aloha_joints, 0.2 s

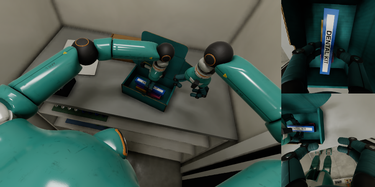R joints 98 67 -67 105 -82 87 -29, 486 -173 176, 15 10 -98, 0 -99 -10, 44, tips 0 -31 129, 12 30 131, -12 30 131. L joints 100 21 -74 64 -93 95 62, 523 -10 59, 0 12 -99, 100 -2 -1, 25, tips 0 19 145, 12 -22 147, -12 -24 146. Torso joints 471. Base. Camera 71 -125 667, 52 19 -83, 44 -89 7
[1.741, 0.373, -1.299, 1.122, -1.626, 1.657, 1.082, 0.20, 0.000, 0.019, 0.145, 0.012, -0.022, 0.147, -0.012, -0.024, 0.146, 1.712, 1.166, -1.164, 1.828, -1.431, 1.520, -0.501, 0.35, 0.000, -0.031, 0.129, 0.012, 0.030, 0.131, -0.012, 0.030, 0.131, 0.471, 0.000, 0.000, 0.000]

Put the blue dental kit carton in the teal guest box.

[1.727, 0.369, -1.306, 1.120, -1.635, 1.642, 1.082, 0.08, 0.000, 0.009, 0.141, 0.012, -0.011, 0.144, -0.012, -0.019, 0.145, 1.712, 1.166, -1.165, 1.828, -1.431, 1.520, -0.501, 0.35, 0.000, -0.032, 0.130, 0.012, 0.030, 0.131, -0.012, 0.030, 0.131, 0.471, 0.000, 0.000, 0.000]
